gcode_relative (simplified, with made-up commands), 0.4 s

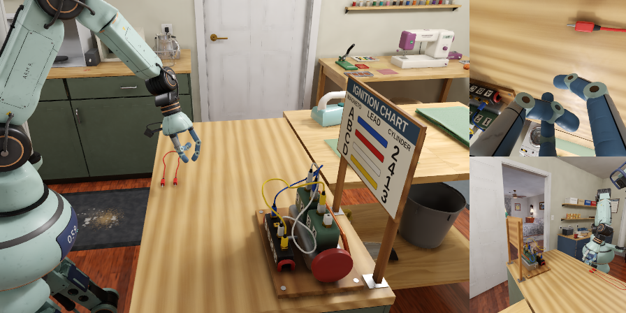R 423 147 969, 24 -29 -92, 49 86 -14, 26, tips 0 28 103, 15 9 147, -15 9 147. Base. Camera 452 -806 1514, 11 86 -50, 99 -13 -1

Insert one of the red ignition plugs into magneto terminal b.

G91 G1 X-38.3 Y56.1 Z-39.0 A-11.4 B17.7 C12.1 S25.8
